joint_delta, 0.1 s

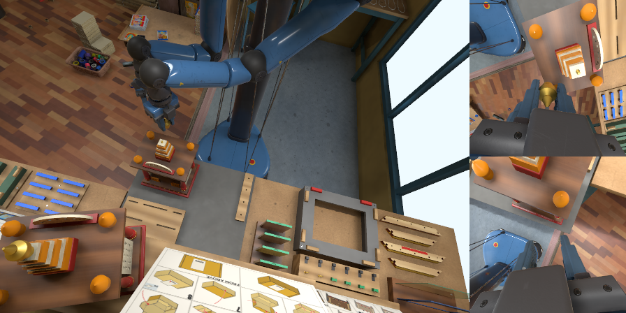R joints 39 -8 129 25 -109 -58, 380 -341 1056, 37 21 -91, 50 -87 0, 41. L joints -51 49 60 0 -109 110, 468 -254 1128, 0 0 -100, 86 -50 0, 27. Torso joints 828. Base. Camera 889 -8 1822, -47 1 -89, -22 97 13

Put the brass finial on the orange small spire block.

L500500499500500500473 B500500500
